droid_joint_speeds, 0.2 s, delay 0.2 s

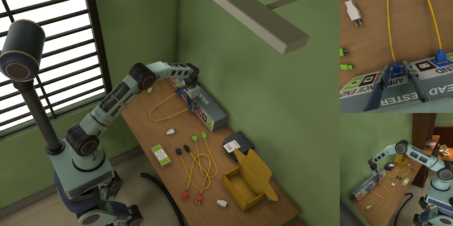R joints -8 57 3 65 -5 52 14, 683 108 61, 10 0 -100, 3 100 0, 44. Torso joints 360. Base. Camera -63 -806 1378, 35 54 -76, 85 -53 1

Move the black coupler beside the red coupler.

[0.01, -0.11, 0.00, 0.09, 0.00, 0.02, -0.01, 0.68, 0.000, 0.000, 0.000, 0.00]
